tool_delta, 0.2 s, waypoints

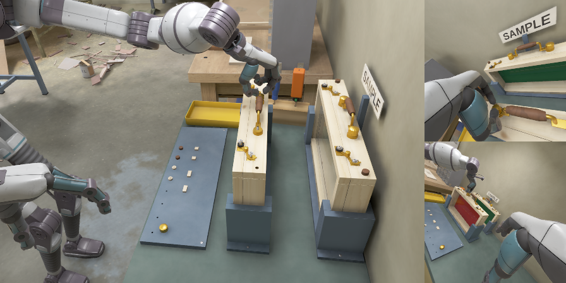R -281 436 361, 27 96 11, 90 -29 33, 119, tips 21 -14 152, 30 130 154, 6 130 155. L 109 508 864, -1 100 -2, -88 -2 -47, 3, tips 24 -42 133, 27 -75 135, 8 -54 93. Base. Camera 783, -4 62 79, 100 6 0

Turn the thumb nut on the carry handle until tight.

R500500501500500500500t500500500 L500501507502498480501t500500500i500500500m500499500 B500500500
